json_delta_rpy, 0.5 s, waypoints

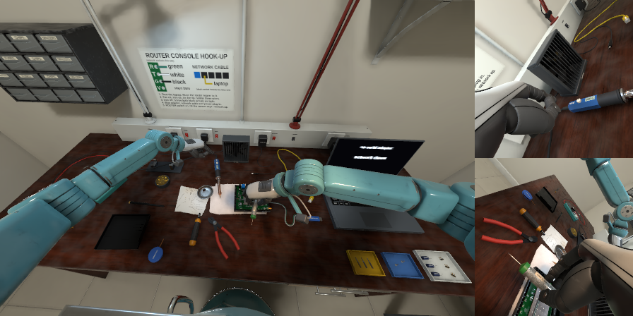R 420 -43 847, 16 1 -99, 13 99 3, 11, tips 16 34 124, 21 60 127, 4 60 126. L 638 202 819, 14 -3 -99, -75 65 -12, 0, tips 33 -78 94, 29 -106 124, 5 -40 64. Base. Head 3 47. Camera 155 5 1343, 68 4 -73, 6 -100 0

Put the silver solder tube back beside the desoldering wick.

{"right": {"position": {"x": -47.2, "y": -23.6, "z": -7.9}, "rotation": {"roll": -0.9, "pitch": 9.4, "yaw": 33.3}, "grip": 0.00, "thumb": {"thumb_x": 1.3, "thumb_y": 15.9, "thumb_z": -5.4}, "index": {"index_x": -0.5, "index_y": -9.3, "index_z": -2.8}, "middle": {"middle_x": 0.2, "middle_y": -4.8, "middle_z": -1.9}}, "left": {"position": {"x": 31.2, "y": 73.3, "z": -7.4}, "rotation": {"roll": -5.9, "pitch": -4.9, "yaw": 36.0}, "thumb": {"thumb_x": 0.8, "thumb_y": 0.0, "thumb_z": -0.1}, "index": {"index_x": 0.7, "index_y": -4.4, "index_z": -2.4}, "middle": {"middle_x": 0.0, "middle_y": 0.0, "middle_z": -0.1}}, "head": {"pan": -0.1, "tilt": 0.0}}
